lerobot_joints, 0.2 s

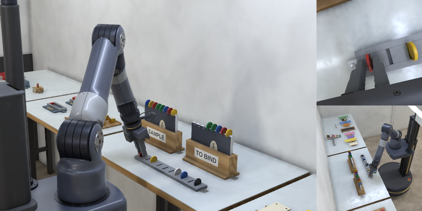R joints -39 52 88 -26 28 61, 491 294 852, 33 0 -94, 1 -100 0, 16. Torso joints 533. Base. Camera -542 -1137 1569, 59 76 -28, 79 -61 1
{"j1.pos": -39.3, "j2.pos": 51.6, "j3.pos": 88.0, "j4.pos": -26.1, "j5.pos": 27.7, "j6.pos": 60.7, "grip.pos": 14, "t1.pos": 533.4, "forward.pos": 0.0, "left.pos": 0.0, "turn_left.pos": 0.0}

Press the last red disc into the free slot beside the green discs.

{"j1.pos": -39.3, "j2.pos": 51.5, "j3.pos": 88.0, "j4.pos": -26.1, "j5.pos": 27.8, "j6.pos": 60.7, "grip.pos": 0, "t1.pos": 533.4, "forward.pos": 0.0, "left.pos": 0.0, "turn_left.pos": 0.0}
